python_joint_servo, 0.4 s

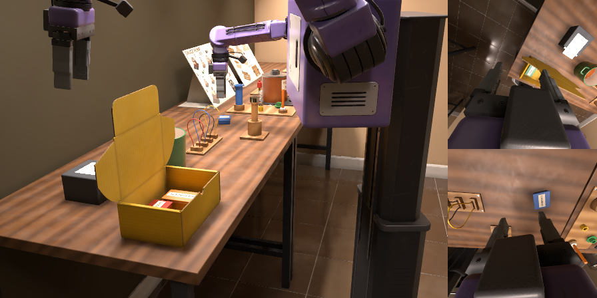R joints 110 101 62 71 -60 -98 4, 325 -720 139, 1 1 -100, -6 -100 -1, 66. L joints 153 19 25 91 -11 -76 48, 553 200 372, 15 0 -99, 0 -100 0, 80. Torso joints 825. Base. Camera 246 1000 508, 4 -94 -33, -100 -3 -3
right.servo_j([1.925, 1.756, 1.087, 1.231, -1.049, -1.709, 0.067])
right.gripper.move(0.066)
left.servo_j([2.665, 0.330, 0.440, 1.586, -0.192, -1.330, 0.839])
left.gripper.move(0.080)
torso.move(0.825)
base.move(0.000, 0.000, 0.000)

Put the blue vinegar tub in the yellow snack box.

right.servo_j([1.854, 1.569, 0.877, 0.859, -0.861, -1.495, -0.284])
left.servo_j([2.666, 0.331, 0.439, 1.587, -0.192, -1.330, 0.839])
